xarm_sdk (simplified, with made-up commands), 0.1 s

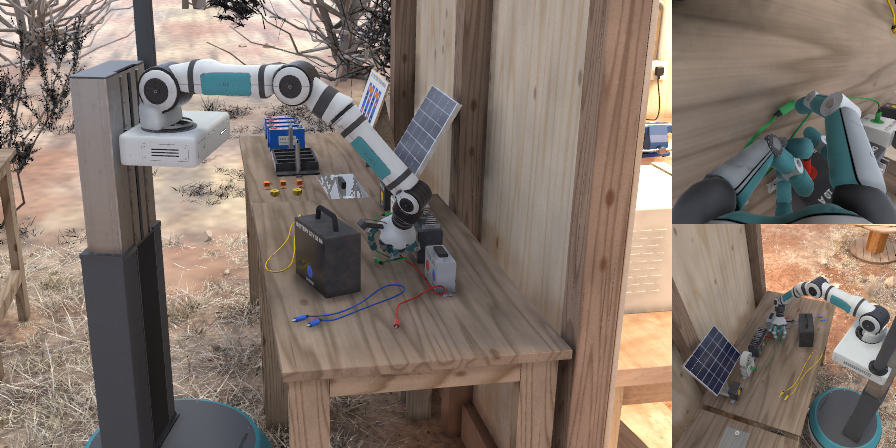R 632 49 38, -33 49 -81, 65 74 18, 46, tips 0 32 91, 33 -11 147, 20 28 147, -16 22 108, 18 6 106. Base. Camera 849 -2126 897, -15 93 -33, 99 16 -1
arm.set_servo_cartesian([631.7, 48.6, 38.1, 167.3, -33.9, 146.1])
arm.set_gripper_position(249)
arm.move_thumb(0.0, 31.9, 90.8)
arm.move_index(33.0, -10.6, 146.7)
arm.move_middle(20.4, 27.8, 146.8)
arm.move_ring(-16.1, 21.7, 107.9)
arm.move_little(18.3, 5.7, 106.1)
base.move(0.0, 0.0, 0.0)

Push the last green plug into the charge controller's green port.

arm.set_servo_cartesian([630.6, 44.2, 18.8, 167.3, -33.9, 145.7])
arm.set_gripper_position(236)
arm.move_thumb(0.0, 27.9, 100.7)
arm.move_index(33.2, -10.5, 146.6)
arm.move_middle(20.1, 27.8, 147.1)
arm.move_ring(-16.1, 21.8, 107.9)
arm.move_little(23.4, 7.9, 91.2)
